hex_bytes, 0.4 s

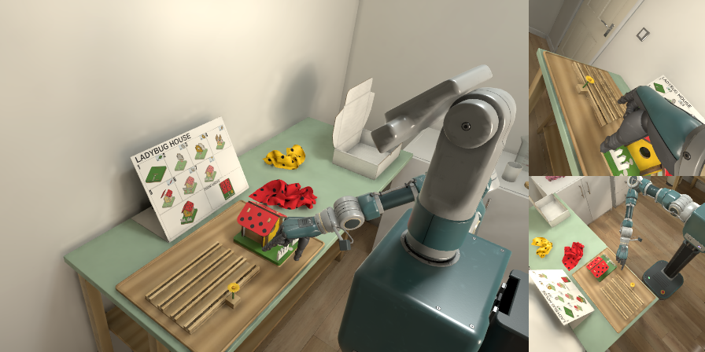R 103 789 830, -36 93 6, -93 -36 -7, 59, tips 15 -3 126, 15 97 126, 6 43 73, -10 40 65, -22 39 60. Base. Camera 903, 4 54 84, 100 -7 0

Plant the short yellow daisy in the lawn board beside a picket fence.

89F8BA7D87F27CE5B66867FF7AC7E08018587D88007FF81D7F97FB81F800800818800800800
